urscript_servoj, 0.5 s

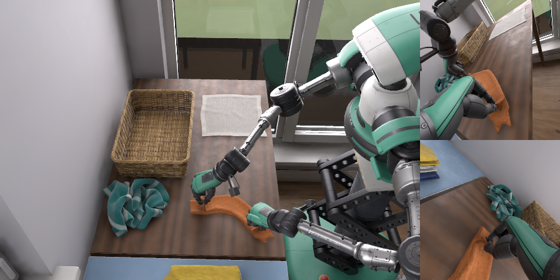R joints 70 -6 -74 60 22 -70 60, 604 120 30, 2 0 -100, 99 11 2, 0, tips 13 39 125, 16 52 126, 6 45 63, -10 43 56, -22 42 51. L joints 85 85 -105 124 86 -25 -18, 415 205 32, 6 -7 -100, -63 77 -10, 0, tips 14 -37 126, 17 -50 125, 6 -45 63, -10 -43 56, -22 -42 51. Torso joints 228. Base. Camera 558 892 1141, 2 -69 -72, -100 -3 0
servoj([1.2162, -0.0964, -1.2909, 1.0463, 0.3923, -1.2279, 1.0541]) # right
rq_move(255) # right
set_thumb([0.013, 0.039, 0.125]) # right
set_index([0.016, 0.052, 0.126]) # right
set_middle([0.006, 0.045, 0.063]) # right
set_ring([-0.010, 0.043, 0.056]) # right
set_little([-0.022, 0.042, 0.051]) # right
servoj([1.4836, 1.4819, -1.8401, 2.1670, 1.4957, -0.4324, -0.3176]) # left
rq_move(255) # left
set_thumb([0.014, -0.037, 0.126]) # left
set_index([0.017, -0.050, 0.125]) # left
set_middle([0.006, -0.045, 0.063]) # left
set_ring([-0.010, -0.043, 0.056]) # left
set_little([-0.022, -0.042, 0.051]) # left
set_torso([0.228])
set_base([0.000, 0.000, 0.0000])

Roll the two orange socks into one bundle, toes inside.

servoj([1.2187, -0.0915, -1.3113, 1.0454, 0.4044, -1.2137, 1.0611]) # right
set_thumb([0.017, 0.058, 0.117]) # right
set_index([0.020, 0.034, 0.118]) # right
set_little([-0.021, 0.041, 0.051]) # right
servoj([1.4760, 1.4746, -1.8455, 2.1590, 1.4805, -0.4218, -0.3078]) # left
set_thumb([0.017, -0.061, 0.118]) # left
set_index([0.020, -0.031, 0.118]) # left
set_little([-0.021, -0.041, 0.051]) # left
set_base([0.000, 0.000, 0.0004])
